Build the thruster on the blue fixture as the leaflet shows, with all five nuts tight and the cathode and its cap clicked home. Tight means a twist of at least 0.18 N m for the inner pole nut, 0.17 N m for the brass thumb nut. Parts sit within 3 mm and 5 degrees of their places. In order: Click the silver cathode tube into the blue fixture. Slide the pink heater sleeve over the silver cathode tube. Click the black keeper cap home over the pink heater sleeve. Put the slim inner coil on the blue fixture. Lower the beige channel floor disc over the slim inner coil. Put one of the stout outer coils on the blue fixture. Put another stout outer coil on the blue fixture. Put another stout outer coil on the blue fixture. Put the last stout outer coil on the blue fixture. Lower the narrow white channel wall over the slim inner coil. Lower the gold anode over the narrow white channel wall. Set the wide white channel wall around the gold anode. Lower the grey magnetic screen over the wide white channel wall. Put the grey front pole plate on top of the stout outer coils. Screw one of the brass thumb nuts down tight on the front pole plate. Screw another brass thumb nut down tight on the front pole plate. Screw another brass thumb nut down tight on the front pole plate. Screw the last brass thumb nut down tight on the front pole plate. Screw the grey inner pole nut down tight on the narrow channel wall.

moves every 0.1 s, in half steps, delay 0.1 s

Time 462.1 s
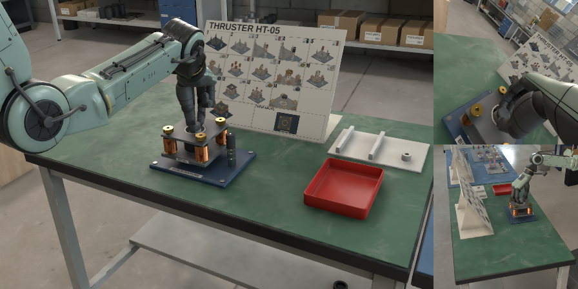C529 R480615492499600500528500596020t519537648i531576650m508577650r487550570e428562391

R497500501499556497500
R497500501498554499500r500501498
R499500502500554500500
R499500502501554498500
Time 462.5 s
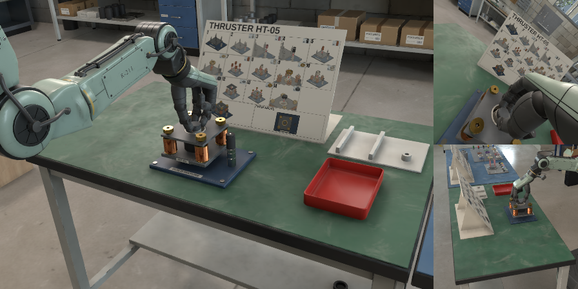C529 R480615492499600500564500576020t519537648i531576650m508577650r487551568e424563390

R499500502499556497500
R499500502498558499500
R499500502498560499500
R499500502498562499500
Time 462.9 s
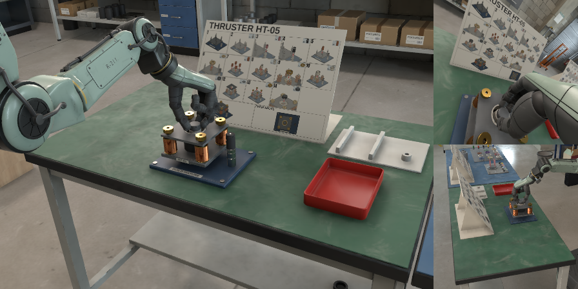C529 R480615492500600501591500541020t519537648i531576650m508577650r487551567e423562395

R498500503498566499500
R498502503499572502500
R501502503499576502500
R501500503497580501500
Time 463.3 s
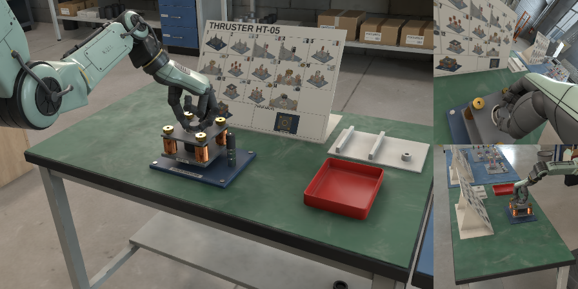C529 R480615492500600501599500489020t519537648i531576650m508576650r487551567e425557408

R501500503497582501500
R501502503497580501500
R501500503497576501500t504516496i498492498r500501500
R501500503497574501500
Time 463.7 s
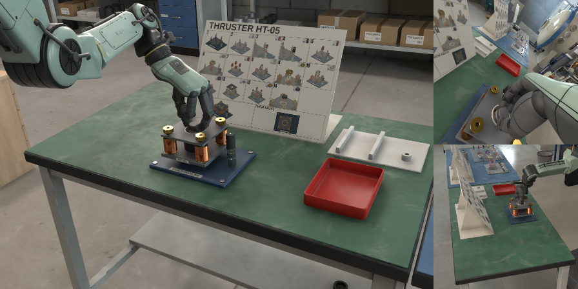C529 R480615493501600501575500434020t519537648i531576650m508576650r487551567e430547427

R501500503499568502500
R501500503499560502500
R502502501499552502500
R502502501499546502500
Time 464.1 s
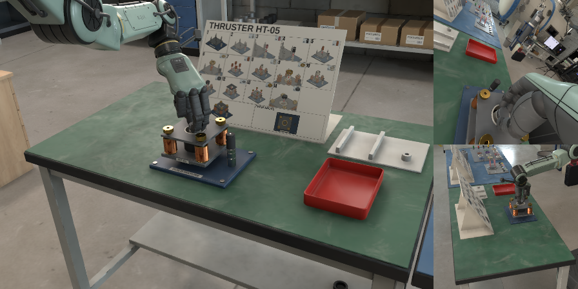C529 R481615493501600500537500407020t519537648i531576650m508576650r487552567e438534442

R502500501499530502500
hold
hold
hold
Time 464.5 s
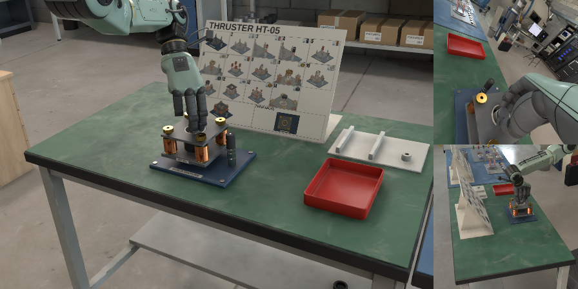C529 R481615493501600500525499403020t520537648i531576650m508576650r487552567e441528446

R500502500501498503500t501508498i499495499m500496499
Rt499500500i500499500m500499500
R502500501500498500500t500499500i500501500m500501500
R499502502500494500500
